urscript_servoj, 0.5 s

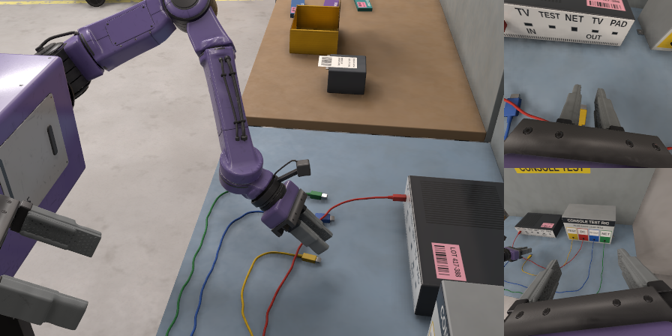R joints -16 69 -104 141 60 107 -17, 369 -347 1261, 85 17 -50, 25 -96 11, 94. L joints 119 23 36 110 20 47 104, 602 106 919, 75 -13 -65, -18 -98 0, 25. Torso joints 755. Base. Camera 590 -698 1647, -12 81 -57, 99 14 -1
servoj([-0.2827, 1.2034, -1.8142, 2.4653, 1.0518, 1.8742, -0.2885]) # right
rq_move(0) # right
servoj([2.0835, 0.4033, 0.6304, 1.9174, 0.3412, 0.8212, 1.8079]) # left
rq_move(188) # left
set_torso([0.755])
set_base([0.000, 0.000, 0.0000])

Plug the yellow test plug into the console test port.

servoj([-0.2825, 1.2025, -1.8138, 2.4655, 1.0521, 1.8745, -0.2893]) # right
servoj([1.9815, 0.4281, 0.6245, 1.9486, 0.1592, 0.9009, 1.8697]) # left
set_base([0.000, 0.000, 0.0001])
